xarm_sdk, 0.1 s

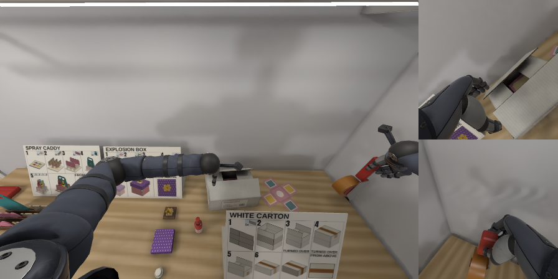R 704 -550 1099, 38 11 -92, 27 -96 0, 16, tips 9 30 124, 19 60 125, 4 62 126, -12 55 120, -27 55 109. L 541 110 1016, -1 -1 -100, -98 -18 1, 79, tips 15 0 124, 21 -94 125, 4 -94 125, -12 -95 122, -27 -96 107. Base. Camera 135 22 1568, 75 21 -63, 27 -96 0
right.set_servo_cartesian([704.0, -549.8, 1098.9, -179.9, -23.2, 15.8])
right.set_gripper_position(139)
right.move_thumb(8.8, 30.4, 123.6)
right.move_index(19.1, 59.7, 124.9)
right.move_middle(3.9, 62.3, 126.1)
right.move_ring(-11.5, 54.7, 120.0)
right.move_little(-27.5, 54.8, 108.8)
left.set_servo_cartesian([541.1, 109.8, 1015.7, 179.6, -0.3, -79.4])
left.set_gripper_position(697)
left.move_thumb(15.3, 0.1, 124.3)
left.move_index(20.7, -93.7, 125.1)
left.move_middle(4.0, -93.6, 125.2)
left.move_ring(-12.5, -94.7, 121.8)
left.move_little(-27.4, -95.9, 106.6)
base.move(0.0, 0.0, 0.0)

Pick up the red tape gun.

right.set_servo_cartesian([701.5, -535.9, 1124.3, -180.8, -23.9, 22.2])
right.set_gripper_position(10)
right.move_thumb(18.8, 66.2, 107.7)
right.move_index(19.9, 39.5, 116.3)
right.move_middle(4.6, 48.1, 120.0)
right.move_ring(-11.5, 53.7, 120.0)
right.move_little(-27.5, 55.2, 108.8)
left.set_servo_cartesian([539.8, 108.7, 1016.1, 179.6, -0.3, -79.4])
left.set_gripper_position(695)
left.move_thumb(15.4, 0.3, 124.3)
left.move_index(20.7, -93.6, 125.7)
left.move_middle(3.9, -93.2, 125.2)
left.move_ring(-12.6, -95.1, 121.8)
left.move_little(-27.5, -96.6, 106.7)
